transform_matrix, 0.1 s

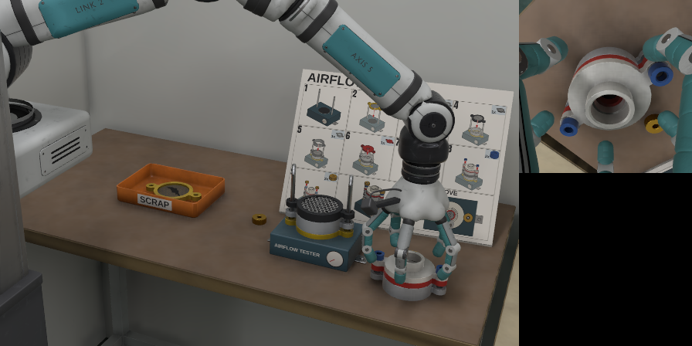R 320 -614 62, 0 0 -100, 100 -5 0, 109, tips 0 -62 146, 59 -19 146, 37 51 147, -36 50 147, -59 -19 146. Camera -783 -767 690, 85 33 -40, 37 -93 2
matrix: 0.046 0.999 -0.001 0.320 0.999 -0.046 0.003 -0.614 0.003 -0.001 -1.000 0.062; gripper: 0.109; thumb: 0.000 -0.062 0.146; index: 0.059 -0.019 0.146; middle: 0.037 0.051 0.147; ring: -0.036 0.050 0.147; little: -0.059 -0.019 0.146

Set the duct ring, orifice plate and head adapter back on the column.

matrix: 0.046 0.999 0.000 0.319 0.999 -0.046 0.002 -0.614 0.002 0.000 -1.000 0.034; thumb: 0.000 -0.061 0.146; little: -0.058 -0.019 0.146
